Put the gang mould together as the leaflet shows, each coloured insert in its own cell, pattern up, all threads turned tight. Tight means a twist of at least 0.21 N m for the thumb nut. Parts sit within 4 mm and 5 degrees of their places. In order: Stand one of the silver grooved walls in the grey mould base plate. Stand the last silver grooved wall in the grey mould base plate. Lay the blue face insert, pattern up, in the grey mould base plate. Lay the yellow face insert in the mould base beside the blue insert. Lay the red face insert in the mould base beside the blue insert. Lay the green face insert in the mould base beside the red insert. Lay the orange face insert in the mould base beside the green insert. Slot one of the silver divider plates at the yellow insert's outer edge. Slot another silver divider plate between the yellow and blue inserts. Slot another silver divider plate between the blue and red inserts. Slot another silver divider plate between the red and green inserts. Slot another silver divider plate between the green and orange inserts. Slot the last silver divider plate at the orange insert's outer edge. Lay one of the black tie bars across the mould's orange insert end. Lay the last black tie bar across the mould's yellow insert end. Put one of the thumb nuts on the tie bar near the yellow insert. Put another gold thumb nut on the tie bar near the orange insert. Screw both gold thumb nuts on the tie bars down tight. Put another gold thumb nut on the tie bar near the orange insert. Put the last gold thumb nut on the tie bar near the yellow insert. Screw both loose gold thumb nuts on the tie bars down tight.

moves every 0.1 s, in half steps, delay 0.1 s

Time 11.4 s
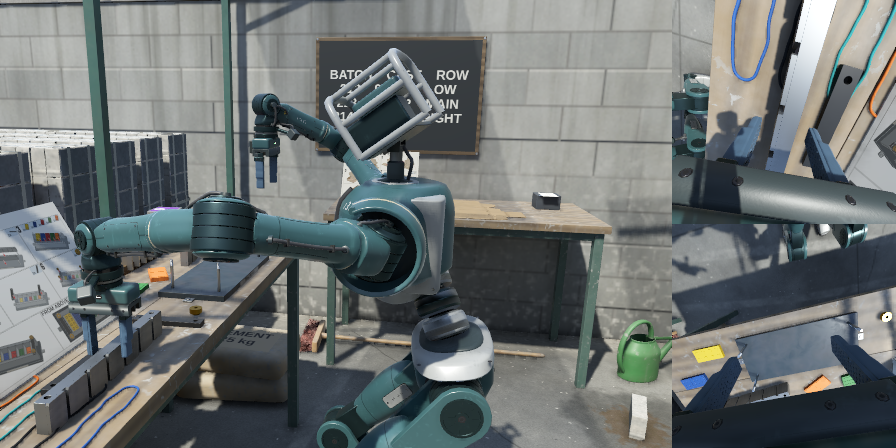C513 R448554606500600500484500401110e504528646 L395612462500600500401500512054e457544422

hold
hold
hold
L500500500500500500460
L500500500500500500460
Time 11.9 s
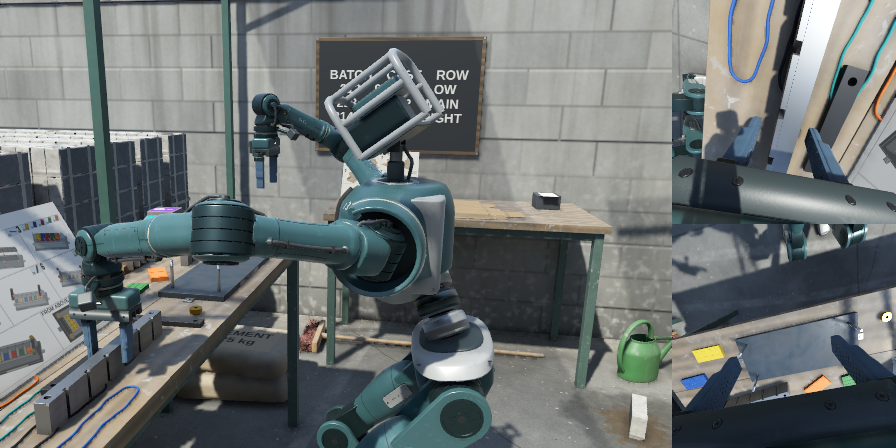C513 R448554606500600500484500401110e504528646 L395614462500600500401500512053e457545422

L500500500500500500460
L500500500500500500460
hold
hold
hold
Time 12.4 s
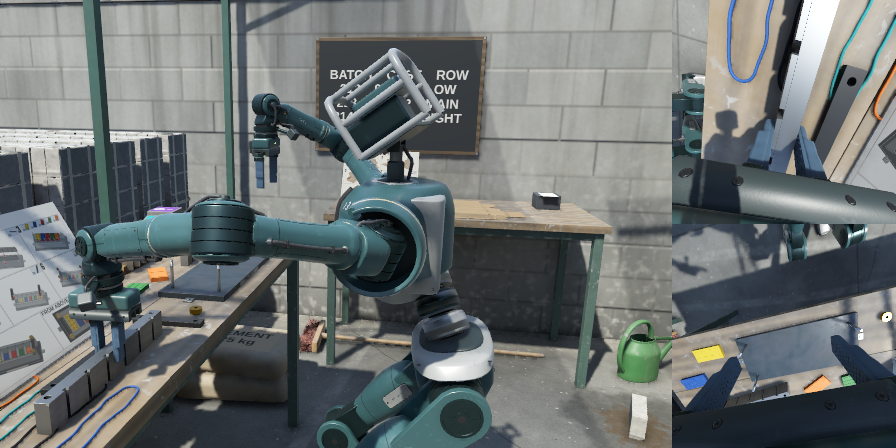C513 R448554606500600500484500401110e504528646 L395614462500600500401500512024e457545422

hold
L502486501
L503460502
L510428510499498502500
L522406520500494503500
L541398529502490501500e523460493
L553406536500488500500e525458494
